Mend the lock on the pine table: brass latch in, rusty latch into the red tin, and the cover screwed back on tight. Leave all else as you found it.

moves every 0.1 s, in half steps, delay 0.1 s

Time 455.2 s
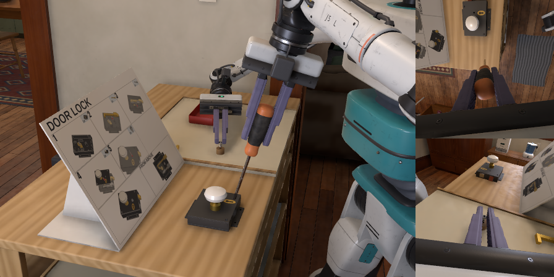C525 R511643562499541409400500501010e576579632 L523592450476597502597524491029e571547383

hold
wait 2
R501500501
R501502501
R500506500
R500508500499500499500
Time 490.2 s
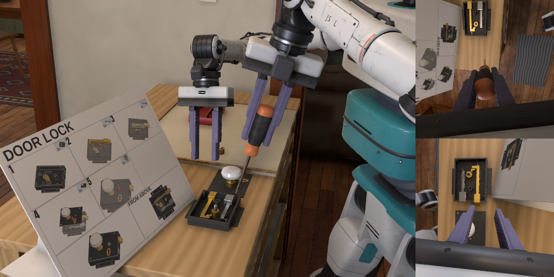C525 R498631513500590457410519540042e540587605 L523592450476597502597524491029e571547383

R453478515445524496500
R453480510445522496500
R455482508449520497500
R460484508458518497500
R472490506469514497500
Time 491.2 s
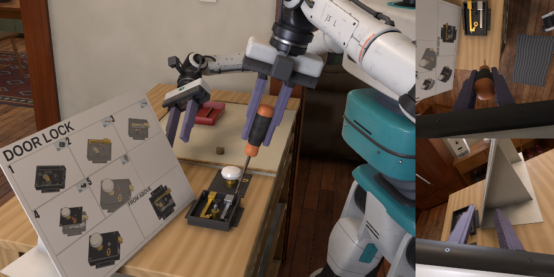C525 R482625517487548413423550540042e555595614 L523592450476597502597524491029e571547383

R499508490
R497512480
R494516472
R494520463
R493522459
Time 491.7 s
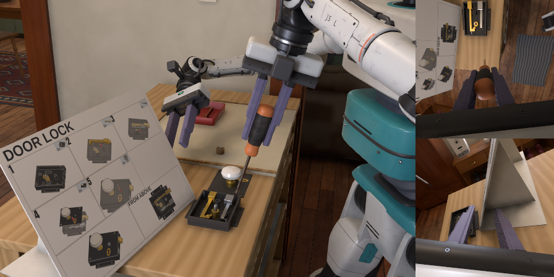C525 R481628512487548414423550540042e552598610 L523592450476597502597524491029e571547383

R493524456
R494524458
R496522462
R494518469
R496512479
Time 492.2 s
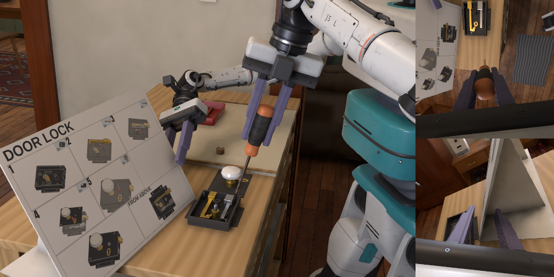C525 R479634500487549414423550540042e548602602 L523592450476597502597524491029e571547383

R497508486
hold
hold
R500500500500500500460
R500500500500500500460
R501500499500500500460
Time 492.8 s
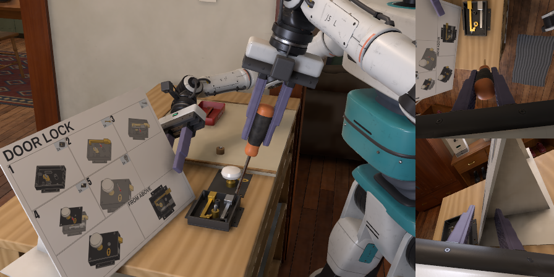C525 R479636498487549414423550540042e548603601 L523592450476597502597524491029e571547383

hold
R501500501500500500479
hold
hold
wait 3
R499500504
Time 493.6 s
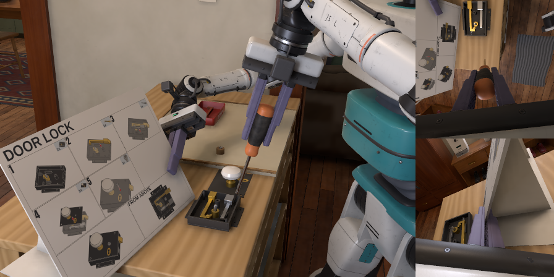C525 R479635497487548414423550540003e548603601 L523592450476597502597524491029e571547383

R497500508
R494500517500498500500
R494500523
R493500533500496500500
R491500540500496500500
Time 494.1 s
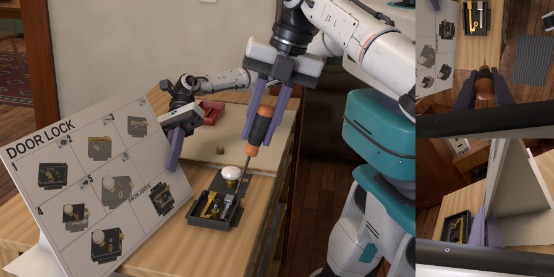C525 R478635503490548413422550537003e548602602 L523592450476597502597524491029e571547383

R489500542500496500500
R489500545500494500500
R490500547500494500500
R490500547500496500500
R489500548500496500500
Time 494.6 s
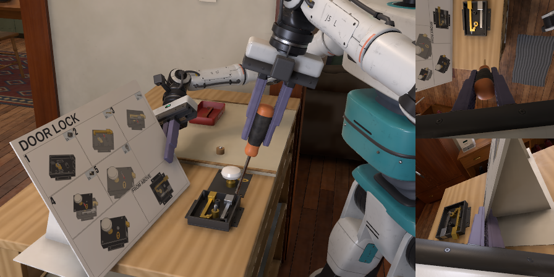C525 R475635515495548413420550532003e548600604 L523592450476597502597524491029e571547383

R489500548500496500500
R490500547500494500500
R490500547500494500500
R489500545500496500500
R487500547500496500500
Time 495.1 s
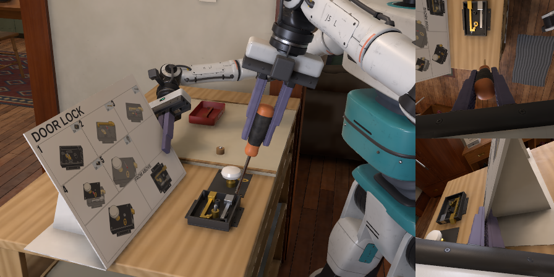C525 R473635528501548412418550527003e545597603 L523592450476597502597524491029e571547383

R490500544500494500500
R490500538500496500500
R491500531500498500500
R494500525500498500500
R496500518
